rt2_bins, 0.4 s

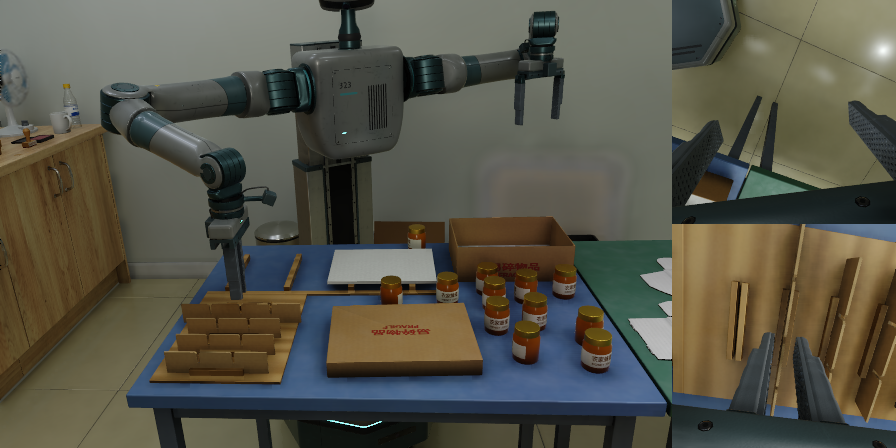R 522 -508 75, 0 1 -100, 87 -50 0, 20. L 292 485 279, 0 0 -100, -2 100 0, 128. Base. Camera 1588 -747 603, -86 38 -35, 42 91 -5

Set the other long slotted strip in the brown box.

0 128 128 102 128 128 128 215 128 128 128 128 128 128 0 128 128 128
